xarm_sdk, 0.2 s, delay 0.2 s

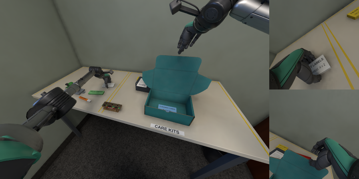R 648 -26 1169, 34 18 -92, 94 -2 34, 26, tips 15 26 124, 21 67 126, 4 68 125, -13 68 122, -28 70 109. L 700 485 835, 2 0 -100, -97 -25 -2, 50, tips 15 -9 124, 21 -74 125, 4 -74 125, -13 -73 122, -28 -90 109. Base. Head 19 30. Camera 149 29 1287, 74 28 -62, 32 -95 -5
right.set_servo_cartesian([647.7, -26.4, 1168.6, 159.8, -10.1, 92.5])
right.set_gripper_position(232)
right.move_thumb(14.9, 26.2, 124.3)
right.move_index(21.3, 67.0, 125.6)
right.move_middle(4.1, 67.6, 125.0)
right.move_ring(-12.6, 67.7, 121.8)
right.move_little(-27.7, 69.7, 108.8)
left.set_servo_cartesian([699.9, 485.2, 834.5, -179.1, 0.0, -75.5])
left.set_gripper_position(444)
left.move_thumb(14.8, -8.8, 124.2)
left.move_index(20.8, -73.8, 125.2)
left.move_middle(3.8, -74.2, 125.1)
left.move_ring(-12.6, -73.5, 121.6)
left.move_little(-27.7, -90.3, 108.9)
base.move(0.0, 0.0, 0.0)
head.move(18.9, 30.1)

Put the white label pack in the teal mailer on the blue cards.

right.set_servo_cartesian([649.1, -25.7, 1167.9, 159.9, -10.1, 92.5])
right.move_middle(4.4, 66.8, 124.9)
right.move_ring(-12.5, 68.2, 122.0)
right.move_little(-27.7, 69.8, 108.8)
left.set_servo_cartesian([685.7, 449.7, 860.7, -178.8, 0.1, -77.7])
left.set_gripper_position(305)
left.move_thumb(15.8, -26.9, 122.2)
left.move_index(20.8, -66.8, 124.2)
left.move_middle(3.8, -70.2, 124.1)
left.move_ring(-12.5, -71.9, 121.0)
left.move_little(-27.6, -90.5, 108.9)
base.move(0.0, -0.1, 0.0)
